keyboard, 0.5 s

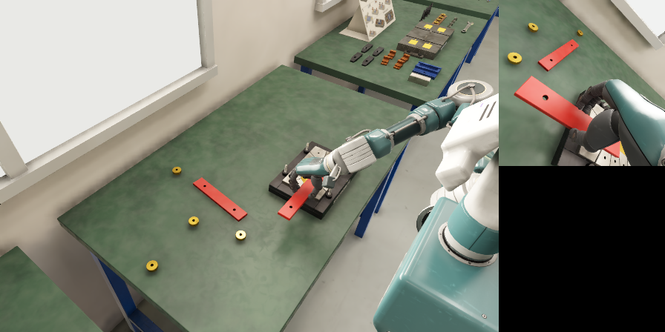R 176 749 681, -1 100 1, -81 -2 59, 32, tips 15 25 124, 23 72 125, 7 72 125, -10 42 56, -22 42 51. Base. Camera 1696, 2 69 72, 100 -2 0

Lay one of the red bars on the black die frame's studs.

> d83 w63 x15
